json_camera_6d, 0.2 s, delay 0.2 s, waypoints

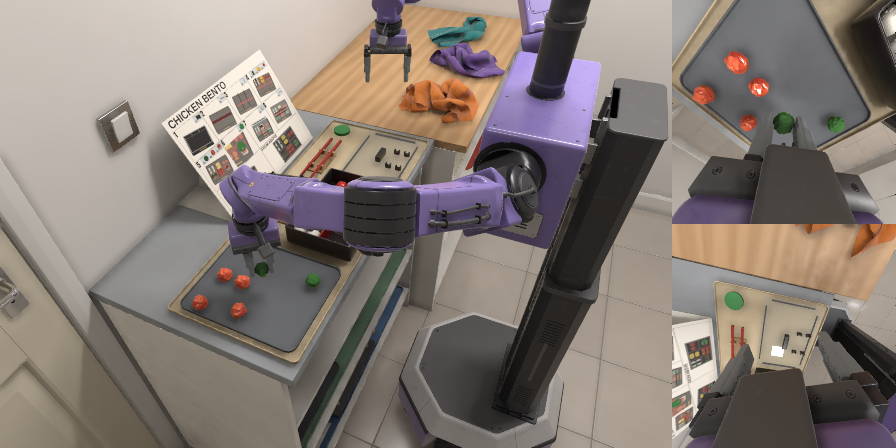R 140 -408 1335, 4 72 69, 100 2 -7, 94. L -158 90 1023, 3 72 69, 97 -19 15, 30. Base. Camera 850, -4 -72 -69
{"right": {"position": [0.140, -0.408, 1.335], "rotation": [0.064, -0.690, 0.721, 0.997, 0.016, -0.073], "gripper": 0.094}, "left": {"position": [-0.158, 0.090, 1.023], "rotation": [-0.236, -0.667, 0.707, 0.971, -0.186, 0.149], "gripper": 0.030}, "base": [0.000, 0.000, 0.000]}

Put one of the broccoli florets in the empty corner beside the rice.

{"right": {"position": [0.140, -0.408, 1.335], "rotation": [0.064, -0.690, 0.721, 0.997, 0.016, -0.072], "gripper": 0.094}, "left": {"position": [-0.078, 0.028, 1.048], "rotation": [0.125, -0.692, 0.711, 0.991, 0.058, -0.119], "gripper": 0.025}, "base": [0.000, 0.000, 0.001]}
